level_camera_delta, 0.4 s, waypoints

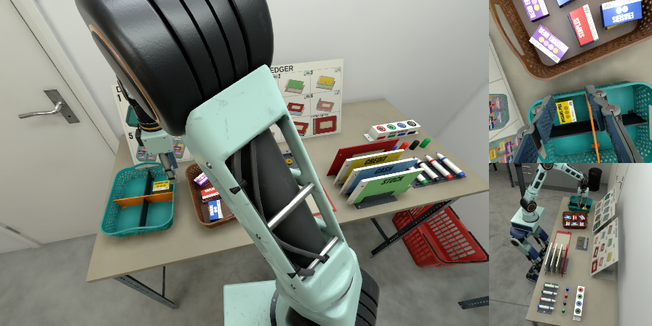R -221 500 408, -1 100 1, 24 1 -97, 49. Base. Camera 615, 0 75 66, 100 0 0

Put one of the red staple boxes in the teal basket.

R611513479500487500500 B500500500
